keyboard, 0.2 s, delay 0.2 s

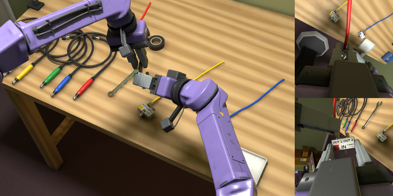R -65 812 681, -67 41 61, 66 71 25, 54. L -82 786 732, 20 98 -1, 97 -20 -9, 17. Camera 1865, -6 79 61, 100 8 0

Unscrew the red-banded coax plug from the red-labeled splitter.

R> x10 L> a1 f1 w3 k1 e8 l20
